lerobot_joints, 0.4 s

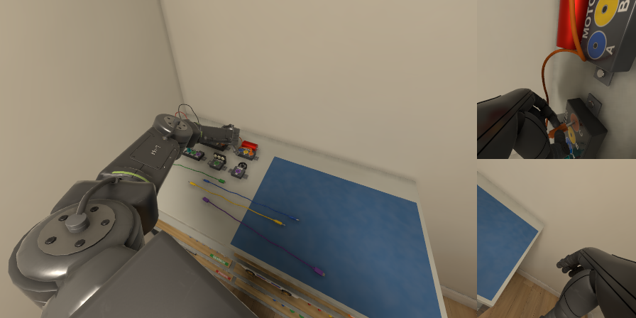R joints 117 113 -93 133 85 -79 20, 344 -419 310, 0 0 -100, 100 1 0, 81, tips 13 -10 103, 18 89 104, 3 90 105, -11 90 102, -24 88 86. L joints 74 44 -113 52 31 -48 48, 623 535 44, -12 70 -71, -99 -17 0, 0, tips 15 -29 90, 16 -46 92, 5 -37 54, -8 -36 48, -18 -35 44. Torso joints 800. Base. Head 37 46. Camera 118 48 622, 56 42 -72, 60 -80 0
{"right_j1.pos": 117.3, "right_j2.pos": 113.3, "right_j3.pos": -92.6, "right_j4.pos": 133.1, "right_j5.pos": 85.0, "right_j6.pos": -78.5, "right_j7.pos": 19.8, "right_grip.pos": 100, "right_thumb_x.pos": 12.5, "right_thumb_y.pos": -10.4, "right_thumb_z.pos": 103.3, "right_index_x.pos": 17.7, "right_index_y.pos": 89.0, "right_index_z.pos": 104.3, "right_middle_x.pos": 3.3, "right_middle_y.pos": 89.6, "right_middle_z.pos": 105.3, "right_ring_x.pos": -10.5, "right_ring_y.pos": 89.9, "right_ring_z.pos": 102.2, "right_little_x.pos": -23.7, "right_little_y.pos": 87.9, "right_little_z.pos": 85.7, "left_j1.pos": 74.0, "left_j2.pos": 43.9, "left_j3.pos": -112.6, "left_j4.pos": 51.5, "left_j5.pos": 31.3, "left_j6.pos": -48.4, "left_j7.pos": 47.8, "left_grip.pos": 0, "left_thumb_x.pos": 15.4, "left_thumb_y.pos": -29.0, "left_thumb_z.pos": 90.2, "left_index_x.pos": 16.1, "left_index_y.pos": -46.0, "left_index_z.pos": 91.9, "left_middle_x.pos": 5.2, "left_middle_y.pos": -36.9, "left_middle_z.pos": 54.5, "left_ring_x.pos": -8.3, "left_ring_y.pos": -35.9, "left_ring_z.pos": 48.4, "left_little_x.pos": -17.9, "left_little_y.pos": -34.8, "left_little_z.pos": 44.0, "t1.pos": 800.3, "forward.pos": 0.0, "left.pos": 0.0, "turn_left.pos": 0.0, "pan.pos": 36.5, "tilt.pos": 45.8}

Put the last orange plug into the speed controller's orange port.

{"right_j1.pos": 117.3, "right_j2.pos": 113.3, "right_j3.pos": -92.6, "right_j4.pos": 133.0, "right_j5.pos": 85.0, "right_j6.pos": -78.5, "right_j7.pos": 19.8, "right_grip.pos": 100, "right_thumb_x.pos": 12.5, "right_thumb_y.pos": -10.3, "right_thumb_z.pos": 103.3, "right_index_x.pos": 17.8, "right_index_y.pos": 89.0, "right_index_z.pos": 104.3, "right_middle_x.pos": 3.3, "right_middle_y.pos": 89.6, "right_middle_z.pos": 105.3, "right_ring_x.pos": -10.6, "right_ring_y.pos": 89.9, "right_ring_z.pos": 102.2, "right_little_x.pos": -23.7, "right_little_y.pos": 87.8, "right_little_z.pos": 85.8, "left_j1.pos": 74.1, "left_j2.pos": 43.3, "left_j3.pos": -112.3, "left_j4.pos": 52.3, "left_j5.pos": 31.1, "left_j6.pos": -49.7, "left_j7.pos": 48.2, "left_grip.pos": 0, "left_thumb_x.pos": 16.6, "left_thumb_y.pos": -33.0, "left_thumb_z.pos": 88.4, "left_index_x.pos": 16.6, "left_index_y.pos": -42.4, "left_index_z.pos": 89.9, "left_middle_x.pos": 5.2, "left_middle_y.pos": -36.9, "left_middle_z.pos": 54.6, "left_ring_x.pos": -8.3, "left_ring_y.pos": -35.9, "left_ring_z.pos": 48.3, "left_little_x.pos": -18.2, "left_little_y.pos": -34.8, "left_little_z.pos": 43.7, "t1.pos": 800.3, "forward.pos": 0.0, "left.pos": 0.1, "turn_left.pos": 0.0, "pan.pos": 36.5, "tilt.pos": 45.8}
